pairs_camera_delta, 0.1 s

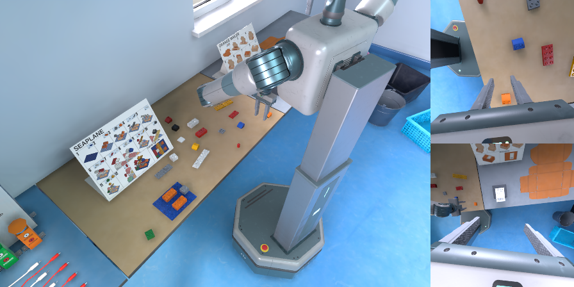R 510 -673 1450, 0 67 74, 81 -44 40, 128. L 257 -157 1644, -1 68 73, -73 -50 46, 47. Base. Camera 1168, 0 -67 -74

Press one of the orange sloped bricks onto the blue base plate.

R: position x=+0 y=+0 z=+0 rotation rx=+0.1 ry=+0.0 rz=+0.0 | L: position x=+48 y=-35 z=+42 rotation rx=+0.5 ry=+1.0 rz=+0.3 | base forward=+0 left=+0 turn_left=+0.0
